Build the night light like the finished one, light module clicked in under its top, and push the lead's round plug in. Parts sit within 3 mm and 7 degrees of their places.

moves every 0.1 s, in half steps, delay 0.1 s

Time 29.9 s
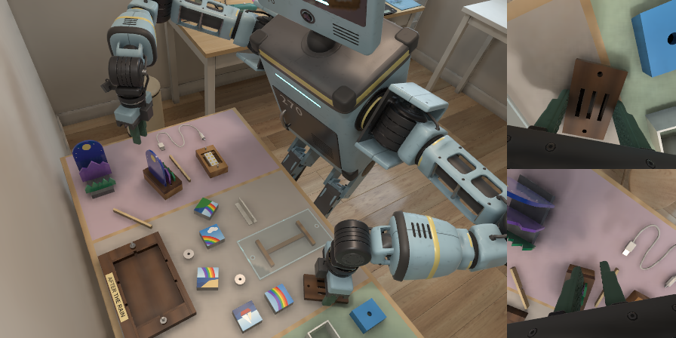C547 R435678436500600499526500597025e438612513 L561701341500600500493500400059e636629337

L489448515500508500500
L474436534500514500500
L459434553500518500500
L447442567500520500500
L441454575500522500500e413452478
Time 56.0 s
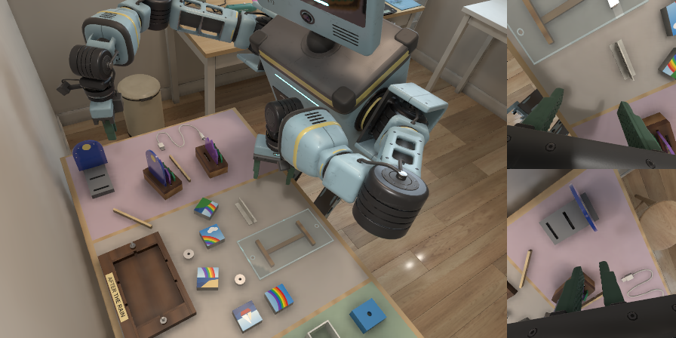C547 R417669428501600501473500596023e439614502 L528678405500600499401500517076e565610339

R434506489500470503500
R452504492499480501500
R469502496499490501500
R487500498501496501500
hold
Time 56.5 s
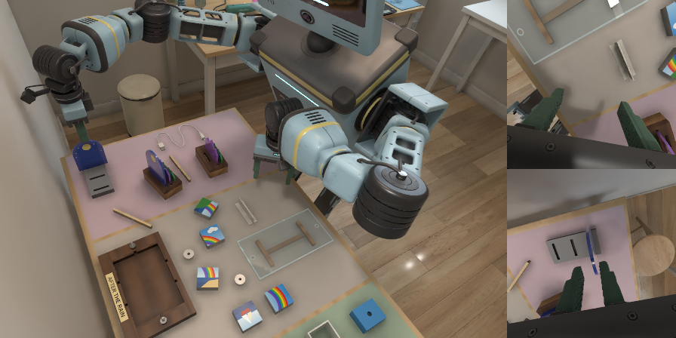C547 R400670425501600501450500587023e440617491 L528678405500600499401500517076e565610339

hold
hold
R500512500499500501500
R499524501
R499534501
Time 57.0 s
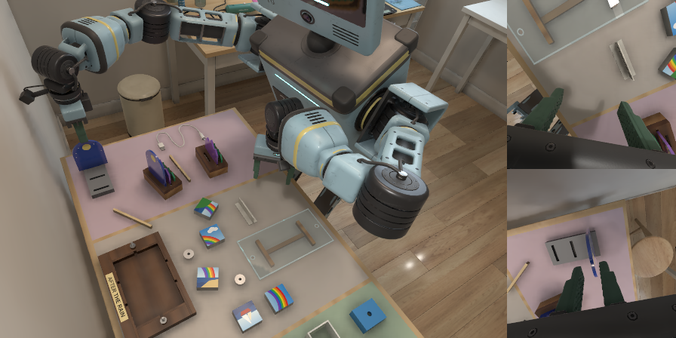C547 R400671425500600501450499587023e439617491 L528678405500600499401500517076e565610339

R500540500e498512504
R500538500e500510506
R500528500
R500516500
R500508500
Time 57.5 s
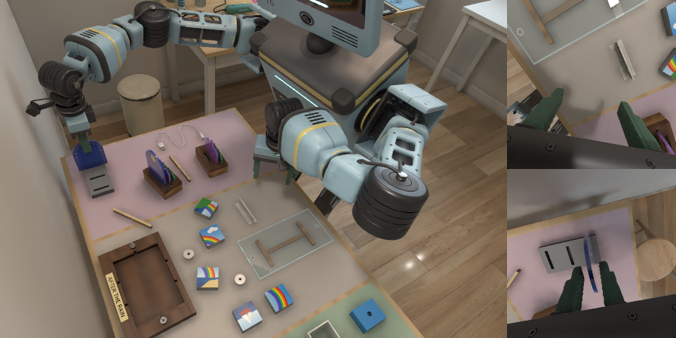C547 R400681425500600501450499587023e439621492 L528678405500600499401500517076e565610339

hold
hold
R500500500499500501477
hold
hold
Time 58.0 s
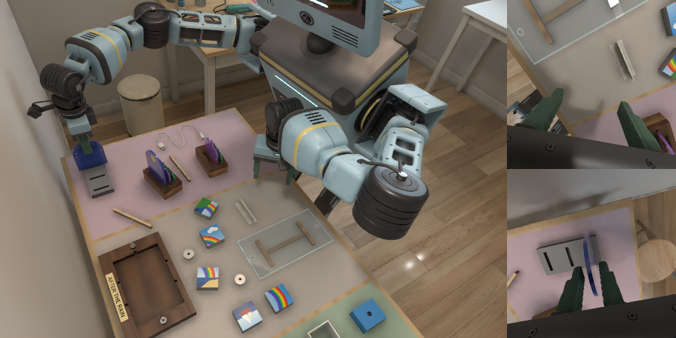C547 R400682425499600500450500587007e439621493 L528678405500600499401500517076e565610339

hold
hold
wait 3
R500494500
R500486500
R500478500
